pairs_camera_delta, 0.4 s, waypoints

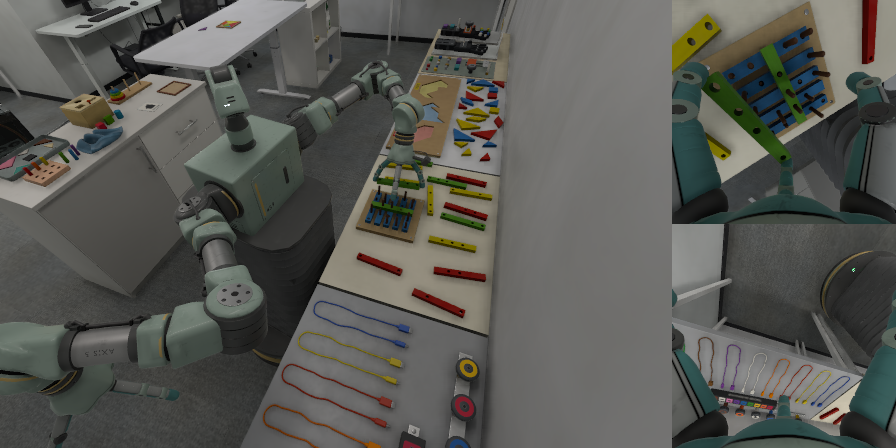R -410 330 593, 5 65 75, 49 -67 55, 142, tips 0 -108 127, 96 55 129, -96 55 129. L 205 -125 1056, -5 87 50, -28 47 -84, 142, tips 0 80 146, 81 -41 141, -80 -40 142. Base. Camera 838, -5 -66 -75

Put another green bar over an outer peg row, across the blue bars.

R: position x=+0 y=+0 z=+0 thumb thumb_x=+0 thumb_y=-1 thumb_z=-1 index index_x=+0 index_y=+0 index_z=+0 middle middle_x=+0 middle_y=+0 middle_z=+0 | L: position x=-3 y=+2 z=+2 rotation rx=+0.3 ry=+3.1 rz=+3.5 thumb thumb_x=+0 thumb_y=+1 thumb_z=+0 index index_x=-15 index_y=+3 index_z=+6 middle middle_x=+15 middle_y=+3 middle_z=+6 | base forward=+0 left=+0 turn_left=+0.0
